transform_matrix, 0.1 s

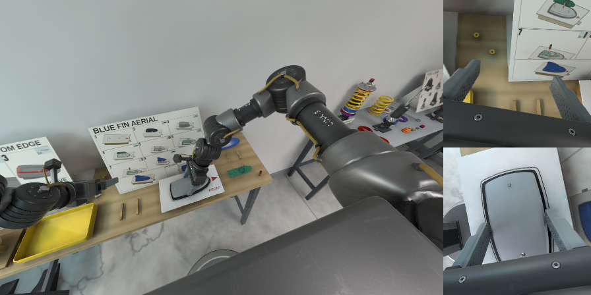R 454 11 59, -1 48 -88, 100 2 0, 75. L 512 307 146, 65 -13 -74, -21 -98 0, 97. Base. Camera 125 -25 628, 63 -22 -75, -32 -95 0
right matrix: -0.015 1.000 -0.010 0.454 0.875 0.018 0.483 0.011 0.484 -0.001 -0.875 0.059; gripper: 0.075
left matrix: 0.729 -0.205 0.653 0.512 -0.155 -0.979 -0.135 0.307 0.667 -0.003 -0.745 0.146; gripper: 0.097
base: 0.000 0.000 0.000

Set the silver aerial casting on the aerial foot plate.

right matrix: -0.015 1.000 -0.009 0.454 0.875 0.018 0.484 0.011 0.484 -0.001 -0.875 0.054; gripper: 0.072
left matrix: 0.729 -0.206 0.653 0.512 -0.155 -0.979 -0.135 0.307 0.667 -0.003 -0.745 0.146
